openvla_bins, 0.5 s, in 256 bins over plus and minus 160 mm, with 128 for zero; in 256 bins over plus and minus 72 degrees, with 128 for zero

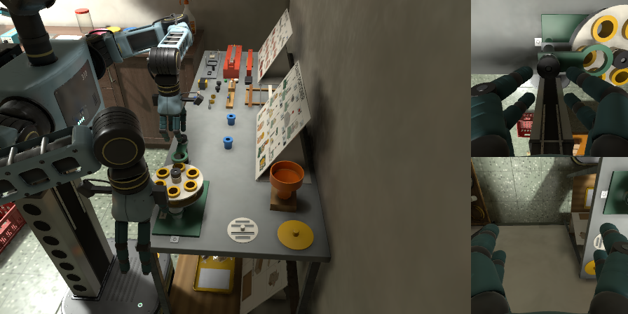R -164 142 585, 0 77 64, 6 -64 77, 112, tips 19 -66 131, 19 66 131, -19 66 131, -19 -66 131. L -179 -73 945, -1 77 64, -7 63 -77, 37, tips 19 26 131, 19 -27 131, -19 -26 131, -19 27 131. Base. Camera 1631, 0 -77 -64

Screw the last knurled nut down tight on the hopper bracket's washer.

128 128 128 128 128 128 255 128 128 128 128 128 128 128 128 128 128 128 128 128 133 133 128 128 128 84 128 128 128 128 128 128 128 128 128 128 128 128 128 128 128
